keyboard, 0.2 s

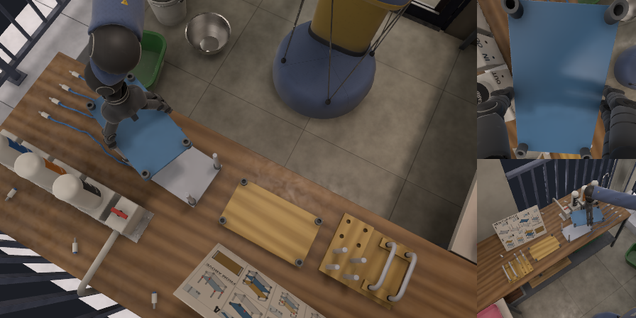R -278 909 367, -2 100 0, 76 2 65, 152, tips 0 -87 177, 15 92 177, -15 92 178. Base. Camera 1112, 0 96 28, 100 0 0

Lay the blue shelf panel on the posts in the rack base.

> d32 f3 s27 q8 x11
